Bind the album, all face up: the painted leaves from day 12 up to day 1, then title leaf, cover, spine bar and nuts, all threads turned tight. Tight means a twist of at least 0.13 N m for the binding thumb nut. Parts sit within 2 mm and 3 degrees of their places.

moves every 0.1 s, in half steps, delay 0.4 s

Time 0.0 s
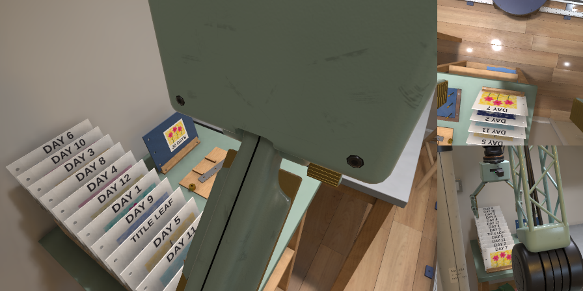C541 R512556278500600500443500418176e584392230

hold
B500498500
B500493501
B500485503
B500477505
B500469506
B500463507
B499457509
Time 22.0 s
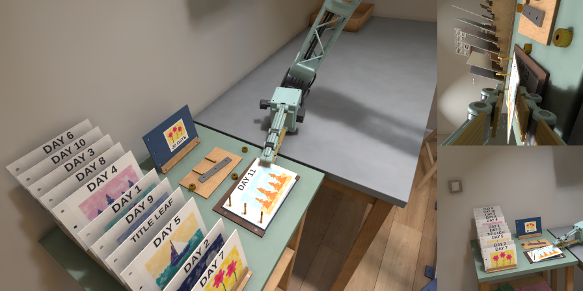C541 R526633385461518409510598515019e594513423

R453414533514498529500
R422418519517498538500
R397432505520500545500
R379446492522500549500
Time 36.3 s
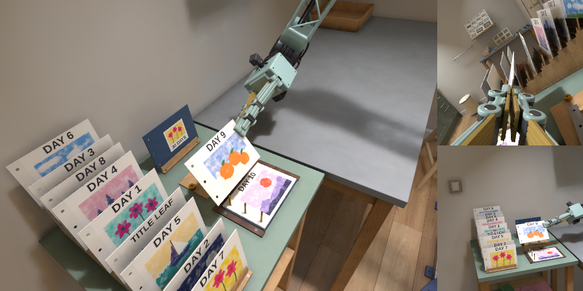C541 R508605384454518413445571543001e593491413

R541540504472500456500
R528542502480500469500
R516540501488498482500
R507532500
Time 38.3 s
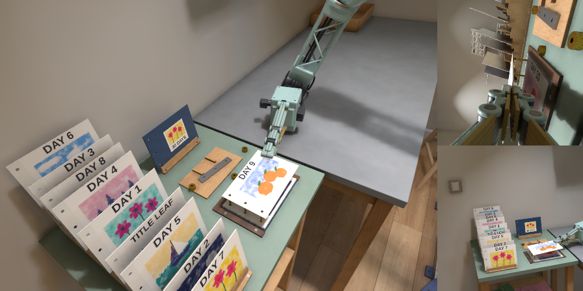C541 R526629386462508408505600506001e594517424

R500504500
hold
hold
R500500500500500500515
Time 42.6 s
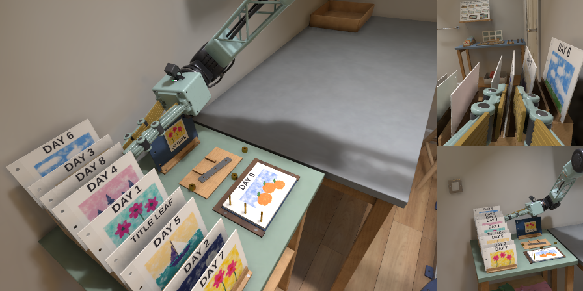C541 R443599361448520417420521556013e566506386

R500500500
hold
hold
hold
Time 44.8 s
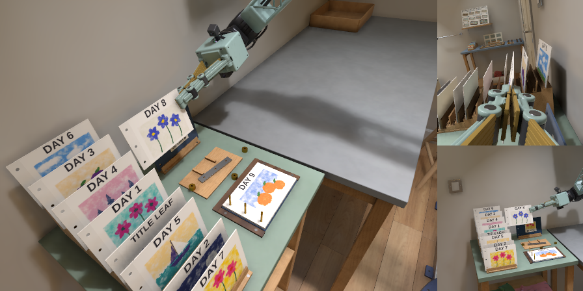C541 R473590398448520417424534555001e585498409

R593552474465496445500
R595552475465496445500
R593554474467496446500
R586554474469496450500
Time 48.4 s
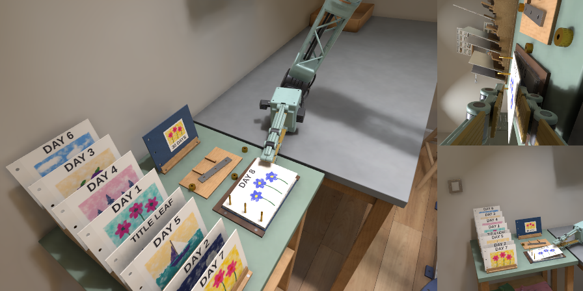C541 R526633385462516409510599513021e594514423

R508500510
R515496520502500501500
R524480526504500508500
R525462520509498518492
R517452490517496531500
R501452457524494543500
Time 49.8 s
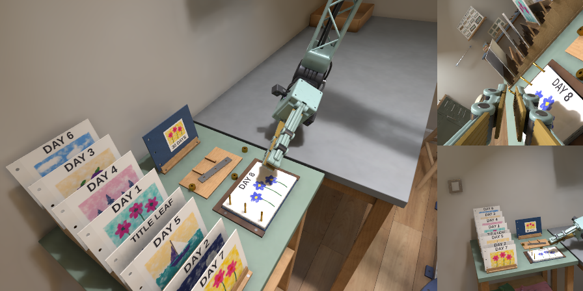C541 R526621369455521413458581541013e592493414

R464496405523496540500
R468496422515498527500
R475500449507498515500
R483500471
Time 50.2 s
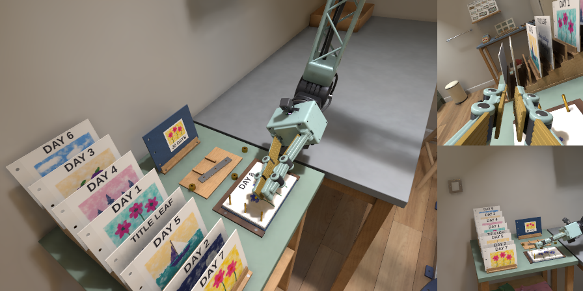C541 R516620342450521416427541554013e579487395

R492500487499500502500
hold
hold
hold
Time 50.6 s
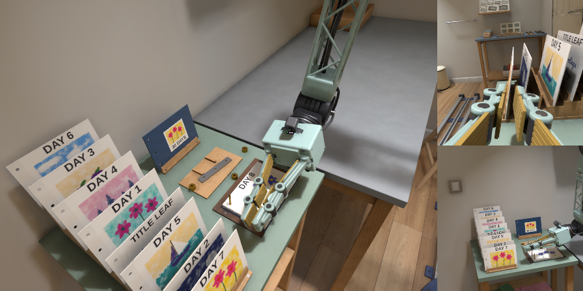C541 R510620328448521417420521556013e573486385

R485500480
R471498458
R468500451
R476500464
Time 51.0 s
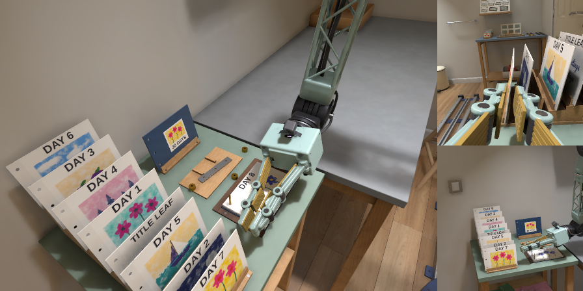C541 R510619327448520417420521556013e573486385

R485500483
hold
hold
R502500501500502500487
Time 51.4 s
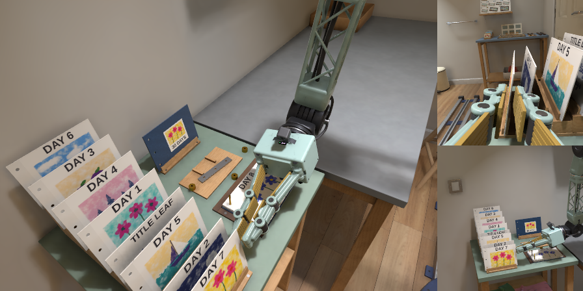C541 R505619320448520417420521555013e569486379

R500500500
hold
hold
hold
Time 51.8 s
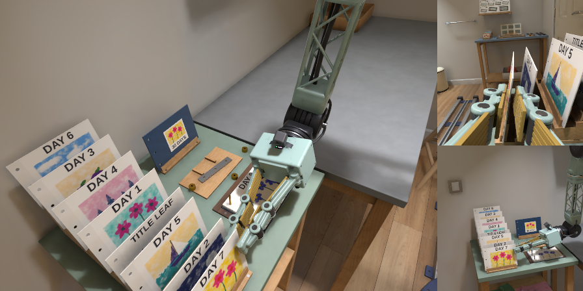C541 R503619318448520417420521556013e568486377

hold
hold
hold
R505488513
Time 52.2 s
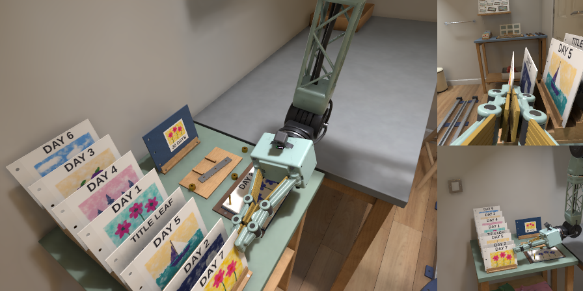C541 R503619318447520417420521556001e568486377

R515478532
R534470560
R548472582
R562472601
R568474610
R570478611498498499500
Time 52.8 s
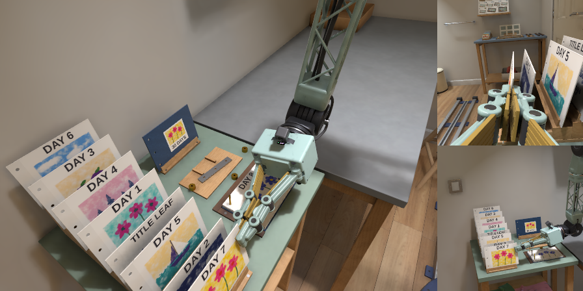C541 R506616322447520418420521556001e573482382

R564480605496498495500
R549488592489498485500
R532498578482498473500
R513510560474500460500
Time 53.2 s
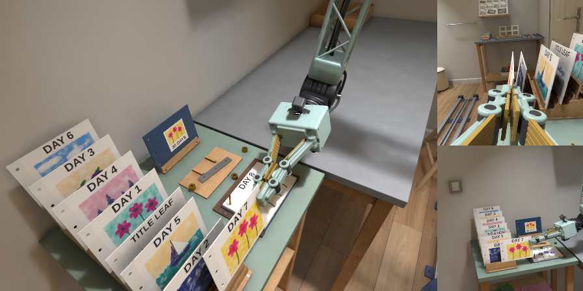C541 R517611341447520418421521557001e583479395

R502514547470502452500
R495520543469504447500
R495520543467504446500
R495518543466504447500
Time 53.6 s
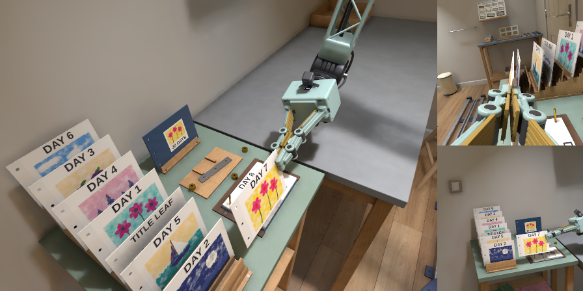C541 R528609361449520416424534555001e595478408

R495518543467506449500
R496518541467506449500
R496520541467506449500
R494524540470504452500
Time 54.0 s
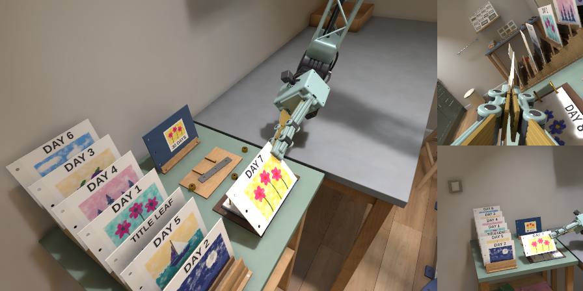C541 R528612371456519412445572543001e596487414

R496524534472504459500
R497530522479506471500
R498534513488504482500
R498530506495504494500
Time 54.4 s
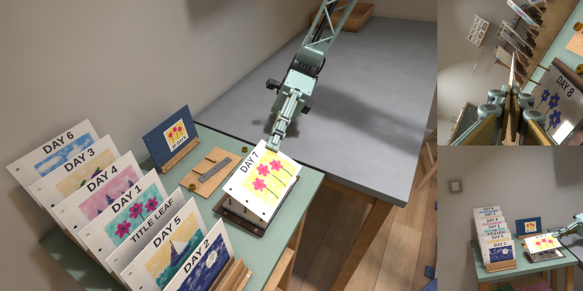C541 R527616380460514409481595523001e595498420

R501522503498502499500
R500512500
hold
hold
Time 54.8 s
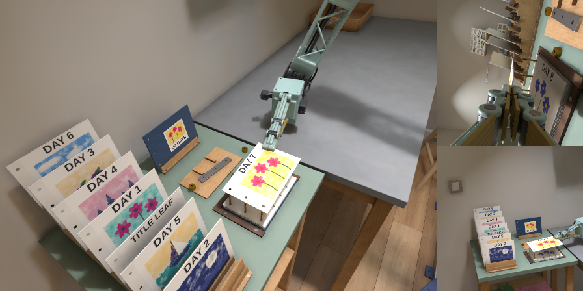C541 R526622385462509408504600508001e595510423

hold
R500504500
R500508500
R500510500
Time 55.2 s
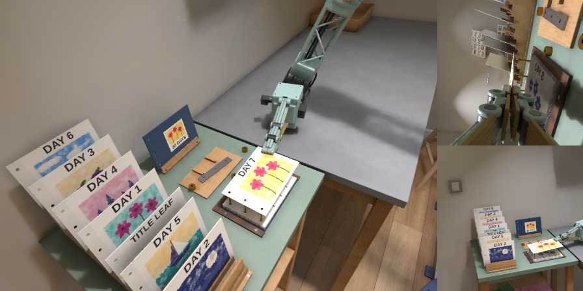C541 R526625386461508408505600507001e595513424

R500512500
R500516500501500498500
R500520500502500497500
R499522497509500494500
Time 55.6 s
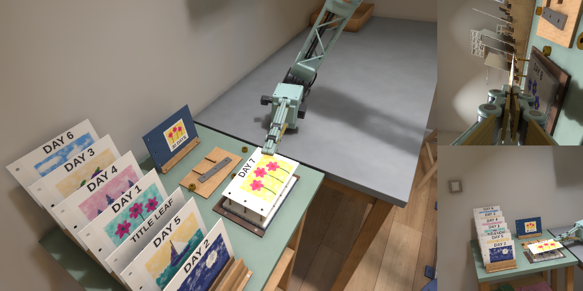C541 R526626386461508408505600507001e595514424

R498520496512500493500
R498512499509500494500
hold
hold
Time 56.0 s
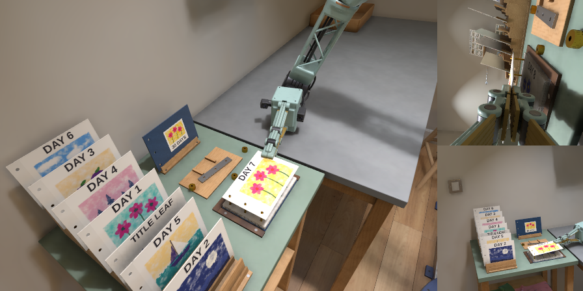C541 R526630386461509408506600507001e594516425

hold
R500500500500500500512
hold
hold
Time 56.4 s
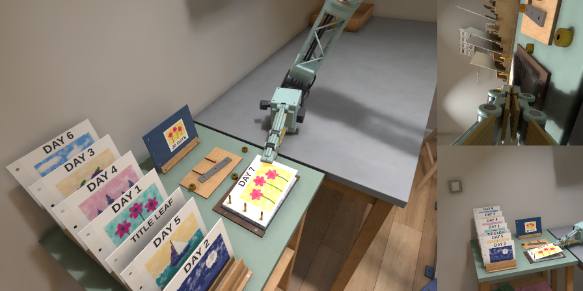C541 R526633385461515409509599512001e594514424

hold
hold
hold
hold
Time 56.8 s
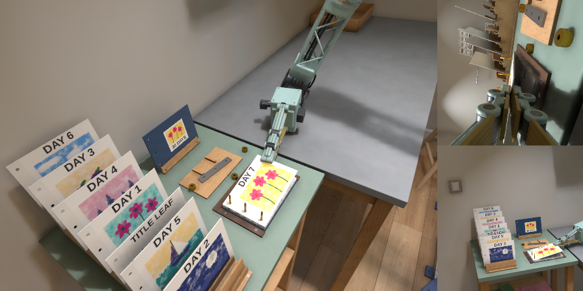C541 R526633385461515409509599513010e594514424

hold
R508500510
R512496521
R511484537503500507500
R498470545508502513495
R468452543514502522500
R436440534520504531500
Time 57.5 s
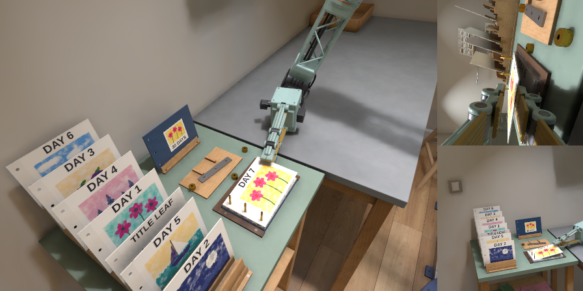C541 R526633386462515409509599513018e594514424

R405442515524504536500
R387450498526506540500
R375456487527506543500
R372458485526508544500
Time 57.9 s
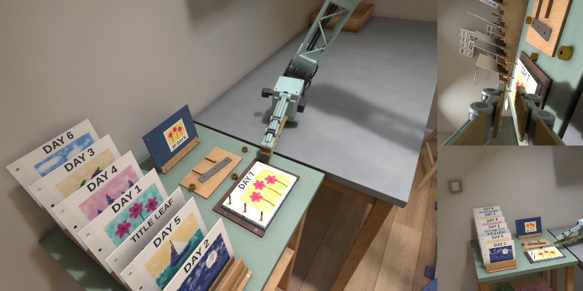C541 R525626395459516410500598518013e598510426

R369460486524510543500
R370460484524510543500
R372460485526512544500
R372460485526512544500
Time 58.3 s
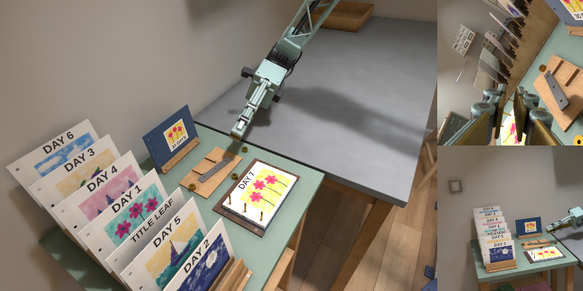C541 R502615396453520414473589536013e592503418

R370460484526512544500
R370460484524512543500
R374462482524512543500
R380464481522514542500
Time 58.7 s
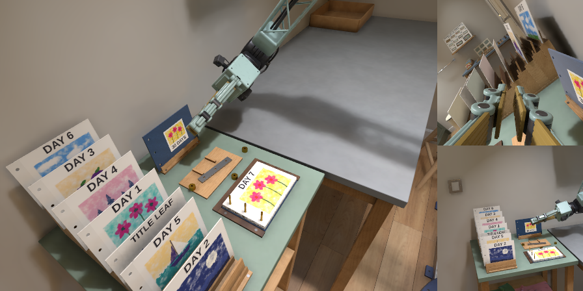C541 R475606393444520419449569552013e583503409

R398470476516512533500
R420480472510510524500
R452488474504510515500
R476498479
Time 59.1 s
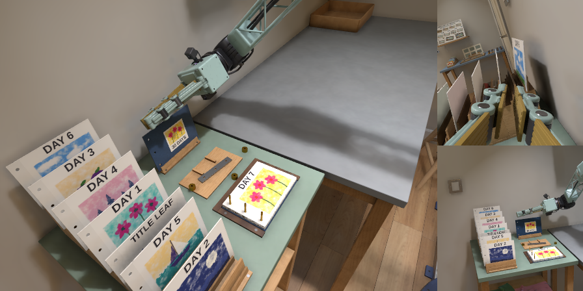C541 R448598390437516424434539564013e574508400

R491500489
hold
R500500500500502500500
hold
